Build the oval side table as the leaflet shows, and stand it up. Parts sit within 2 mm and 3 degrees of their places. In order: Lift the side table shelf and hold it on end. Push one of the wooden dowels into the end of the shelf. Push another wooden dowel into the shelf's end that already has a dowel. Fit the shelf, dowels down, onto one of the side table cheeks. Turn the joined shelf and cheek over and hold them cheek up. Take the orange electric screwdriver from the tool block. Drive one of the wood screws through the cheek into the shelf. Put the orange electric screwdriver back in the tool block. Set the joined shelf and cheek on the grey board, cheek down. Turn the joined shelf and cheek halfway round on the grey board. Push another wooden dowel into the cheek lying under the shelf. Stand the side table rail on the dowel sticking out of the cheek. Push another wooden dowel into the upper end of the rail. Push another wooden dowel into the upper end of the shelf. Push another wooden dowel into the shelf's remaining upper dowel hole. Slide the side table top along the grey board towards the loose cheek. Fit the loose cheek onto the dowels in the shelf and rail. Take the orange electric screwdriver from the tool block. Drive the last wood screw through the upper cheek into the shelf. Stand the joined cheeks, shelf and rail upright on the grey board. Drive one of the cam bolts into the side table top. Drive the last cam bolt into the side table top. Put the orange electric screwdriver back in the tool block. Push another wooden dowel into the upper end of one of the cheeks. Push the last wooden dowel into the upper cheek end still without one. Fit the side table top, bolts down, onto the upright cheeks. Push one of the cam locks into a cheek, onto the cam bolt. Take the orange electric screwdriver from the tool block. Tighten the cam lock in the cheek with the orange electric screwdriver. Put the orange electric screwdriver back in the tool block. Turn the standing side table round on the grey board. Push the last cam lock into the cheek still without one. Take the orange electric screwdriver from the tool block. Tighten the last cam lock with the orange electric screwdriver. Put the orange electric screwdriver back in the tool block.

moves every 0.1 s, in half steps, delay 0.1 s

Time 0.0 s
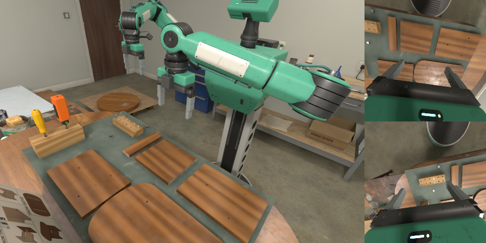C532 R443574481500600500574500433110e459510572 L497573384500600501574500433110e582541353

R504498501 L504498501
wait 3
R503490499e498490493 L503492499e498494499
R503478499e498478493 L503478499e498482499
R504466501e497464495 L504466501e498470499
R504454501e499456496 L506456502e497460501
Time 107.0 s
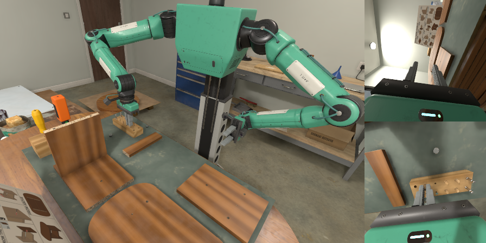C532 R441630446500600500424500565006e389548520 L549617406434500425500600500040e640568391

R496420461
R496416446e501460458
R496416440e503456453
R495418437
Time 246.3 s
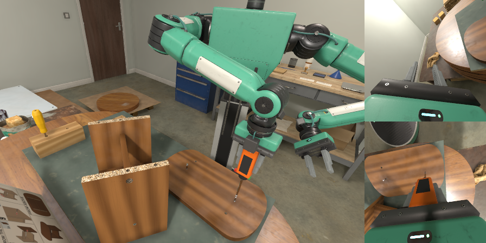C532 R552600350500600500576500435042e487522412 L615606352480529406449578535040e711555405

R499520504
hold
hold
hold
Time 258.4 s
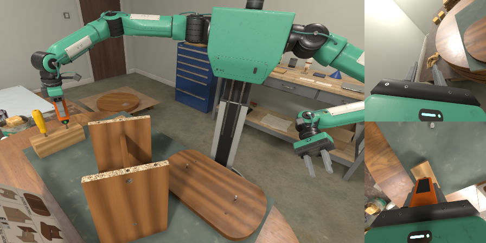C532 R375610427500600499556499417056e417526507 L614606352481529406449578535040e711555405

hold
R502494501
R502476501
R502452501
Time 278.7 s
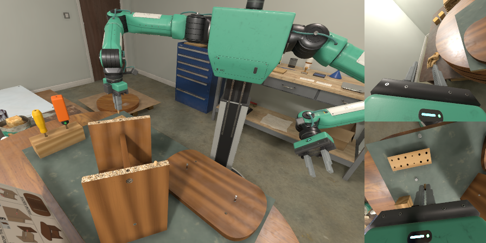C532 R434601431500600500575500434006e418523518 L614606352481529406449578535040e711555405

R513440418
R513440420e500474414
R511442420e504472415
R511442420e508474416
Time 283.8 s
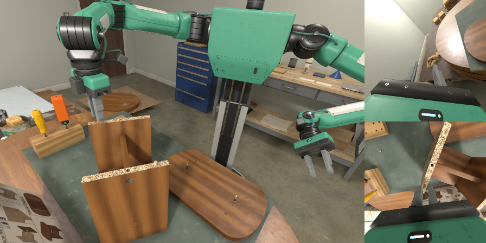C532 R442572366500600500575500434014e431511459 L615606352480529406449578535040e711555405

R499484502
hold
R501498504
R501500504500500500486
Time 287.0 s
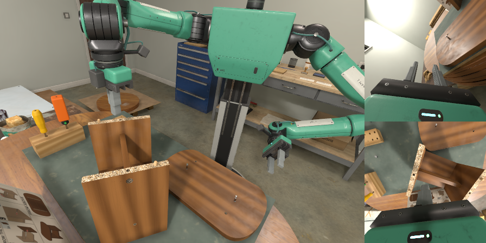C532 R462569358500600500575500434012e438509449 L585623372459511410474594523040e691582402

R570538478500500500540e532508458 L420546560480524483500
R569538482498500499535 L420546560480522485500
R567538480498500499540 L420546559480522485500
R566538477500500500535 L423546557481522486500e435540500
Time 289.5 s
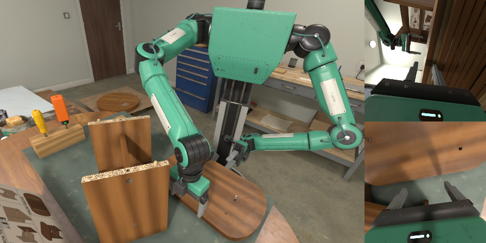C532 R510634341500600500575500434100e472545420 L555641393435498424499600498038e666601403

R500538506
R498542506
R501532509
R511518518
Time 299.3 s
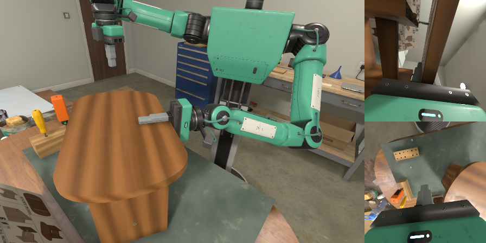C532 R439551416500600500575500434000e419507507 L476567348406499466501400500018e614594389

L503490503498500508500
R509498492 L503492503
R515502473 L503494503501500504500
R523504448 L503496503501500503500
R530506426 L506496502
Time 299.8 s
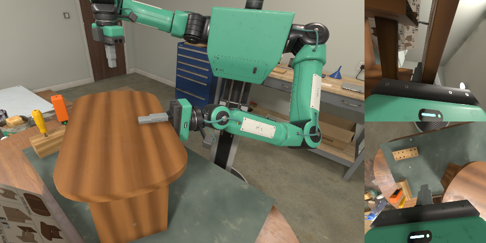C532 R442552410501600500575500434000e419505501 L476567349406499466501400500018e614594390

R536508413 L506500502
R537510409 L504504501
R537510409e527484402 L503506503
R537508409 L503508505
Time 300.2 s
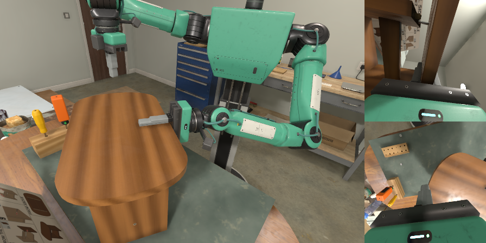C532 R449554390501600501576500434000e424502480 L476569348406499466501400500018e614595390

R537508409 L503508503
R538510407 L503510503
R536510407 L503506503
R536510407
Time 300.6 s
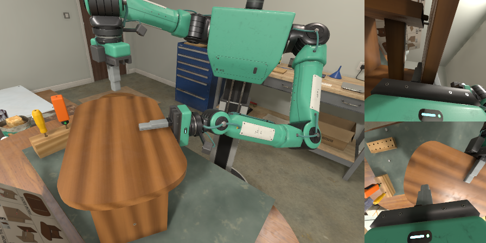C532 R456557369500600501575500434000e432502460 L476573348406499466501400500018e615596391

R537508411
R535506417e561508414
R531506430e559506426
R523504448
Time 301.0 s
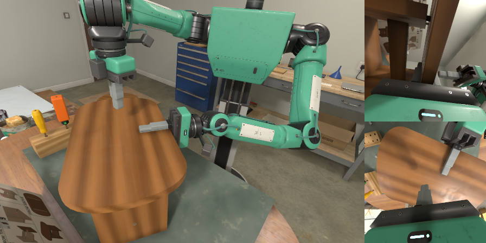C532 R463560350501600501575500434000e445503442 L476573348406499466501400500018e615597392

R514506469
R507514490
R504522501
R503522505
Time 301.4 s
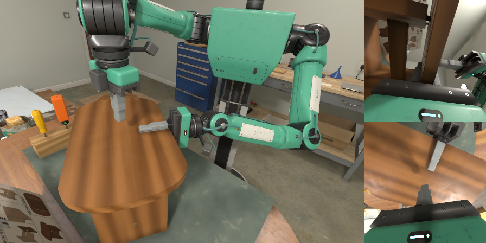C532 R465563345500600500575500434000e448505438 L476573348406499466501400500018e615597391

R503516505
hold
hold
hold
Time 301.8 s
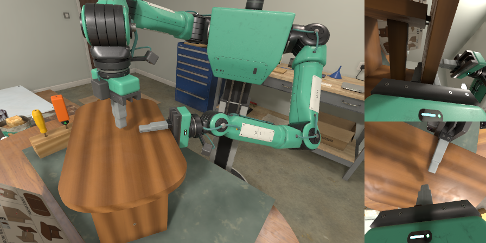C532 R465566346500600500576500434000e447506438 L476573348406499466501400500018e615597391

hold
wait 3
R503510505
R503522505
R503524503
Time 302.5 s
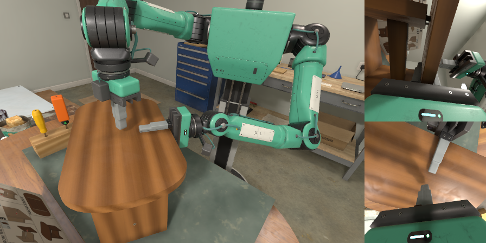C532 R465569346500600500575500434000e447508438 L476573348406499466501400500018e615597391

R503520503 L503492503
R503516503 L503496503
R503516503 L503498503
R503522503 L503502503
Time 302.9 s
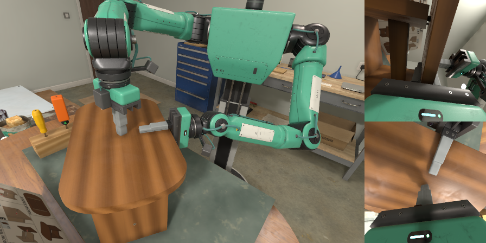C532 R465572346500600499575500434000e447509438 L476574348406500466501400499018e615597392

R503528503 L501504503
R503532503
R503538503
R503544503
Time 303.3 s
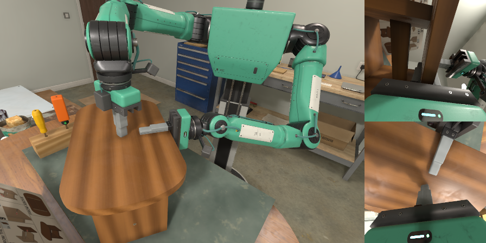C532 R465573346499600499575500434000e447510438 L476575348406500466501400500018e615597392

R503546503
R503548503
hold
L501494503
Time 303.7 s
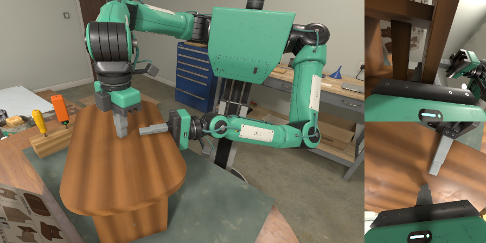C532 R465573346499600499575500434000e447511437 L476575348406500466500400500018e614597392

hold
R503544503
R503526503
R505504506 L503492503
R503474516502504501500
R502442532500508500500
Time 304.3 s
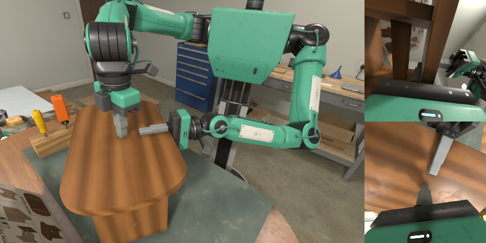C532 R464572346499600500575501434000e446510439 L476575348406500466500400500018e615597392

R504422560498516499500e471452543
R501426582500522500500e462454559
R500430592502524501500
R499436594502526501500
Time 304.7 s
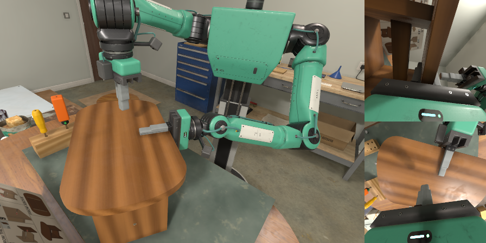C532 R464556362500600500564500423000e438500452 L476575348406500466500400500018e615597392

R501448597500528500500
R501466603500530500500
R500496605502530501500
R499526601503530499510e465512577
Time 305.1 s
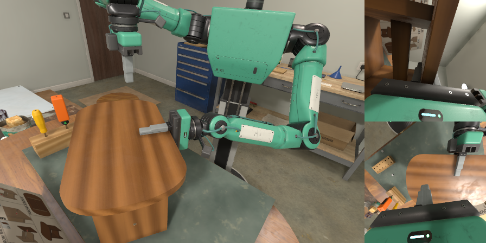C532 R463551386499600499543500410000e428497471 L476575348406500466500400500018e615597392

R501552590501528498508e470520568
R500568584500524500517
R502574580502522501500
R503576576502522501514
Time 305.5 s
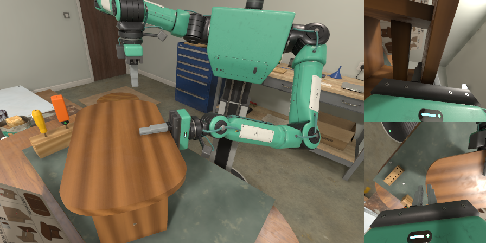C532 R462564402500600500528500404017e422503486 L476575348406500466500400500018e615597392

R502576574500522500500
R501576576500522500500
R501576576500522500500e489536555
R502576574500522500500e491534554
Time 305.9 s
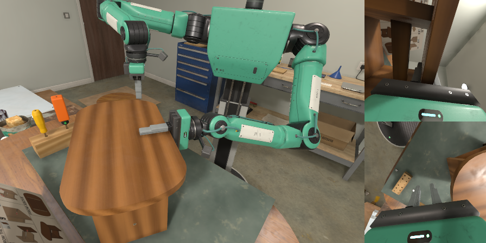C532 R462582418500600500511500401026e418512500 L476575348406500466500400500018e615597392

R502578572500520500500e494534551
R501578570500520500500e497534547
R501580570500520500500e500536546
R501580570500520500500e499530548
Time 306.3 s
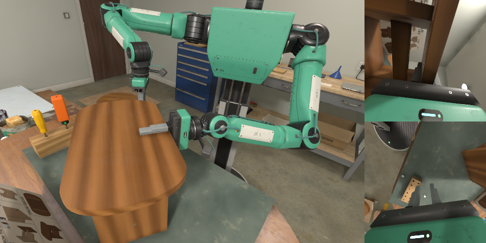C532 R461600433500600500495500400026e417519512 L476575348406500466500400500018e615597392

R502580568500520500500
R502582568500520500500
R502582568500520500500e508534542
R502582568500520500500e506530540
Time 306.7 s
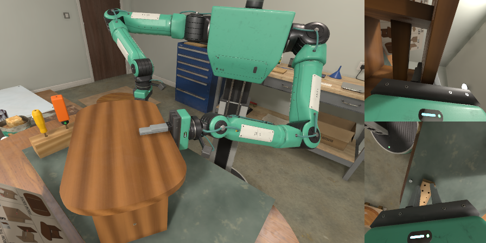C532 R460621450500600500478500402026e418526523 L476575348406500466500400500018e615597392

R501578563500518500500e507526530
R500572559500516500500e507522525
R501558549499514502500
R502538534499510502500
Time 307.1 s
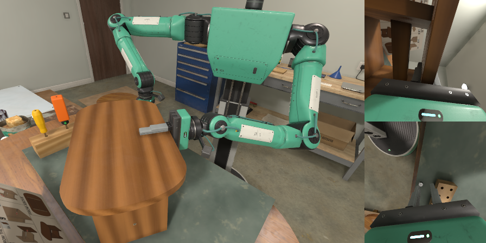C532 R460635461500600500468500405026e420531529 L476575348406500466500400500018e615597392

R501518517
R502504507500502500500
hold
hold
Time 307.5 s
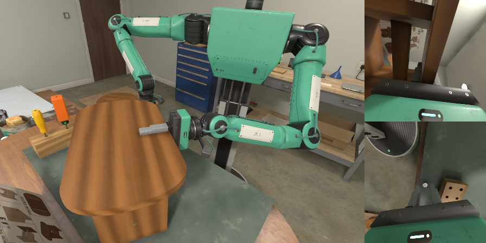C532 R460638463500600500466500406026e420531530 L476575348406500466500400500018e615597392

hold
hold
R503498499
hold
R503498499
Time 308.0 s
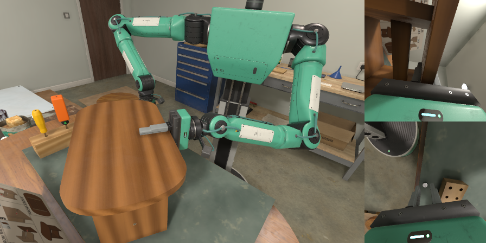C532 R460638462500600500466500406026e420531529 L476575348406500466500400500018e615597392

hold
hold
hold
R501510504 L503500503
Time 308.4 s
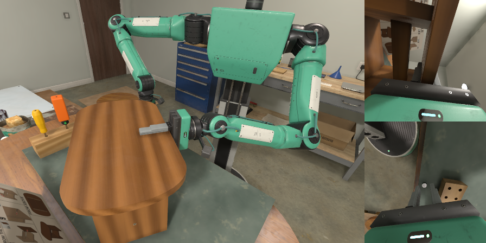C532 R460638462500600500466500406026e420531529 L476575348406500466500400500018e615597392

R500522506 L503506503
R500526506 L503508503
R501522503
R502510501
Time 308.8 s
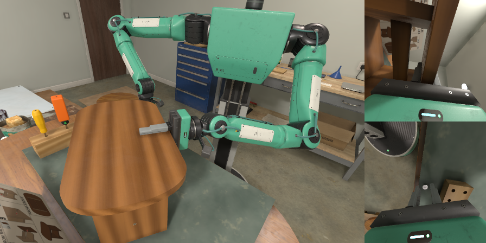C532 R459643463500600500466500406026e419533526 L476575348406500466500400500018e615597392

R502502501502500501483
hold
R502498501500500500500
hold
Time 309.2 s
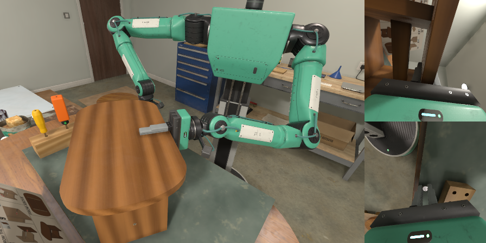C532 R459644463500600500466500406013e419533526 L476575348406500466500400500018e615597392

R501494503
R502476501
R503456497498506499500
R502452486492526491500
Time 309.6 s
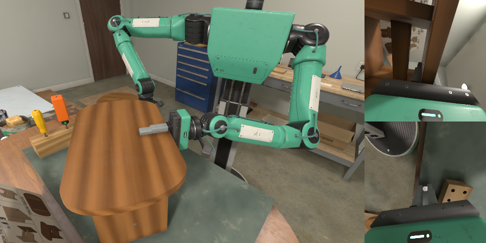C532 R459639463500600500464500407013e420532529 L476575348406500466500400500018e615597392

R498456474488546486500
R498464468485558482500
R496470465483562482500
R494472465483562482500
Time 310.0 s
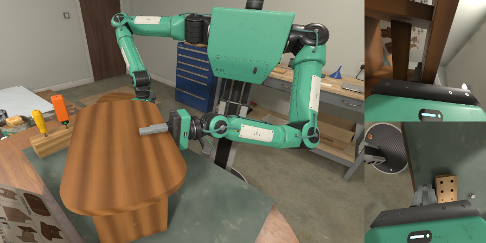C532 R458631455511598484426498433013e422530538 L476575348406500466500400500018e615597392

R494472465483562482500
R494472465483562480500
R494472465484562478500
R494472465487560475500
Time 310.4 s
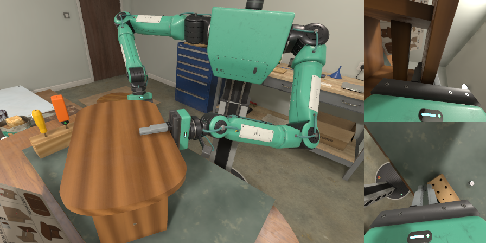C532 R457625448515594468405504469013e424528543 L476575348406500466500400500018e615597392

R496472465489558469500
R496472465488556465500
R496470465489554463500
R496470467489552461500
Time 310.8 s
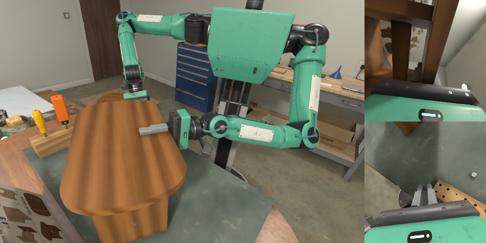C532 R455619439522584451407533515013e425528546 L476575348406500466500400500018e615597392

R494470467490552459500
R494470465490552459500
R496470465492550460500
R496468467494548454500
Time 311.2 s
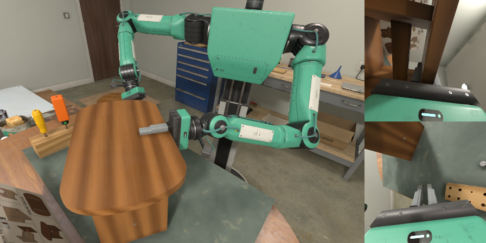C532 R453613432525574438429558541013e425527547 L476575348406500466500400500018e615597392

R494468467495544450500
R496470467496540448500
R498470466496536446500
R497470470495532450500
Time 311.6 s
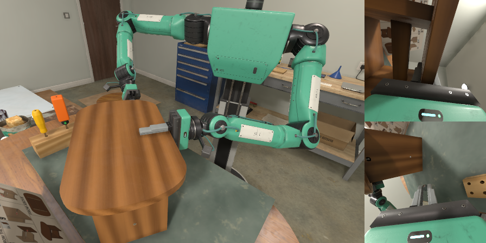C532 R452607425531561427473579554013e425527546 L476575348406500465500400500018e615597392

R498470474496530455500
R498472474498528455500
R498474474498526455500
R496472473496526455500
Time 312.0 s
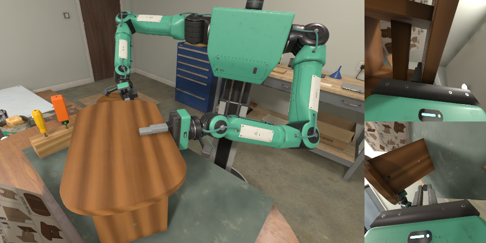C532 R450602419533548419513583554013e424528544 L476575348406500465500400500018e615597392

R496470473497526451500
R495466471497524442500
R493466470499522437500
R493466468500518435500
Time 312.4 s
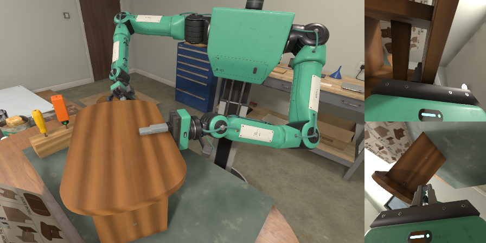C532 R449596412534533412555569547013e423529540 L476575348406500465500400500018e615597392

R493466468498514432500
R493466468498514432500
R493466468500514435500e487502462
R494466467499512437500
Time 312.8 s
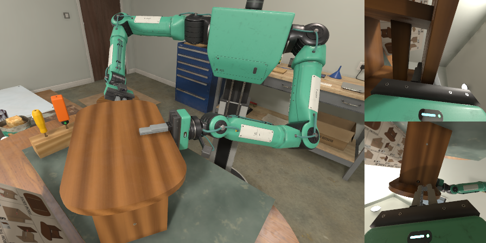C532 R447588404536512407589527538013e421529534 L476575348406500465500400500018e615597392

R499468451497510442500
R509478433498510453500
R519486426501506471500
R526492426500502487500
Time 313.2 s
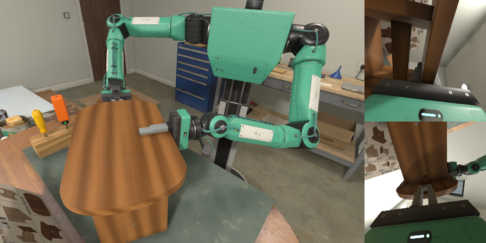C532 R448584391533501406594500533013e418532521 L476575348406500465500400500018e615597392

R524496438
R520498452
R513498473
R507498492
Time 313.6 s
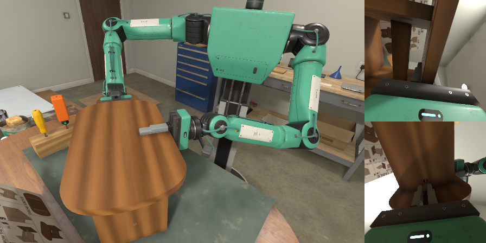C532 R452584380533500406594499533013e417534510 L476575348406500465500400500018e615597392

R502498501
hold
hold
R505502497501500503500 L503510503
R508510494503502503500e499496483 L503512503
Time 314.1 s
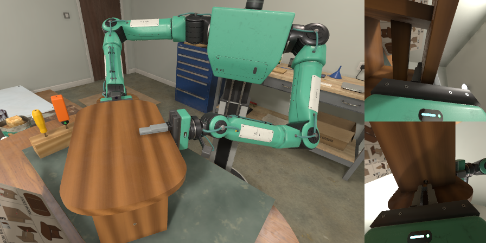C532 R452584380533500406594499533013e417534510 L476575348406500465500400500018e615597392

R509510490e500502481 L503514503
R510502488501500503500e500504485
R508498488e500504485
R506498489e500500479
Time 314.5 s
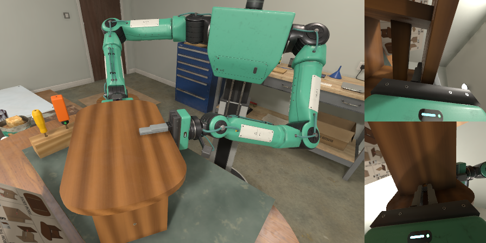C532 R454585377532502405595500532013e418535507 L476575348406500466500400500018e615597392

R506496489e500502485
R508494488e500502485
R508496488
R507498483
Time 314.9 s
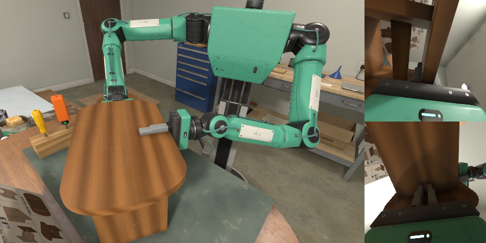C532 R455585375532502405595500532013e418535504 L476575348406500466500400500018e615597392

R506500487
hold
hold
R504500495500500500510
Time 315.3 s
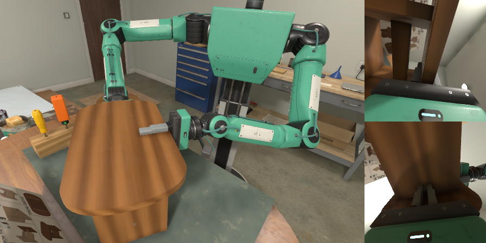C532 R455585374533502405595500533013e418535503 L476575348406500466500400500018e615597392

R504498495500500500505
hold
R504498495
R503496499
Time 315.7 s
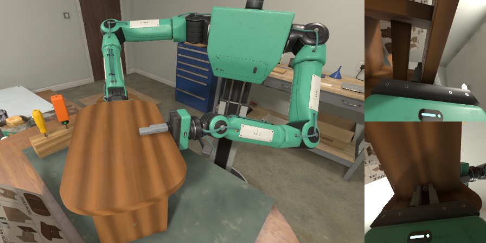C532 R455585374533502406594500533018e418535503 L476575348406500466500400500018e615597392

R500492506
R500486515
R497480522
R497478524
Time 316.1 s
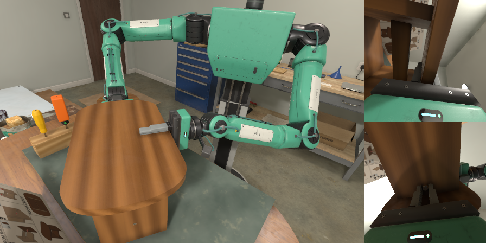C532 R454584375532501405595501532018e417535505 L476575348406499466501400500018e615597392

hold
hold
hold
R502498501
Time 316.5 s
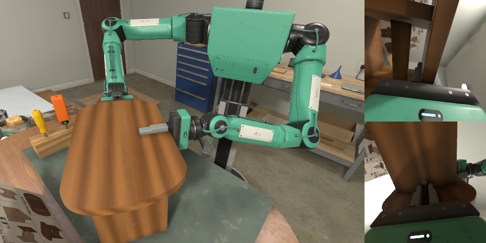C532 R454582377533502405595500533018e417534508 L476575348406499466501400500018e615597392

R501498503500500500489
hold
hold
hold
